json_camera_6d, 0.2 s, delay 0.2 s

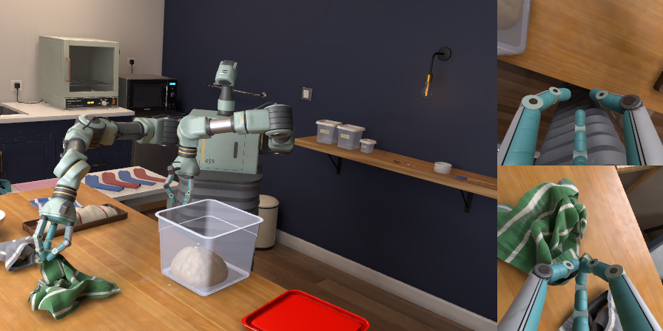R -524 233 1307, -18 94 -30, -98 -16 7, 0, tips 0 -9 146, 4 3 143, -7 5 144. L -220 114 1654, -15 97 20, -98 -12 -14, 34, tips 0 25 147, 22 -12 147, -22 -13 146. Base. Camera 1579, 9 -96 -25
{"right": {"position": [-0.524, 0.233, 1.307], "rotation": [-0.021, -0.313, -0.949, -0.984, -0.160, 0.075], "gripper": 0.000, "thumb": [0.000, -0.009, 0.146], "index": [0.004, 0.003, 0.143], "middle": [-0.007, 0.005, 0.144]}, "left": {"position": [-0.220, 0.114, 1.654], "rotation": [0.108, 0.217, -0.970, -0.983, -0.121, -0.137], "gripper": 0.034, "thumb": [0.000, 0.025, 0.147], "index": [0.022, -0.012, 0.147], "middle": [-0.022, -0.013, 0.146]}, "base": [0.000, 0.000, 0.000]}

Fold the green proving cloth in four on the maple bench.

{"right": {"position": [-0.498, 0.169, 1.304], "rotation": [-0.075, -0.297, -0.952, -0.979, -0.159, 0.127], "gripper": 0.000, "thumb": [0.000, -0.001, 0.141], "index": [-0.002, -0.001, 0.139], "middle": [0.003, -0.002, 0.138]}, "left": {"position": [-0.220, 0.114, 1.654], "rotation": [0.108, 0.217, -0.970, -0.983, -0.121, -0.137], "gripper": 0.034, "thumb": [0.000, 0.025, 0.147], "index": [0.021, -0.013, 0.146], "middle": [-0.021, -0.013, 0.146]}, "base": [0.000, 0.000, 0.000]}
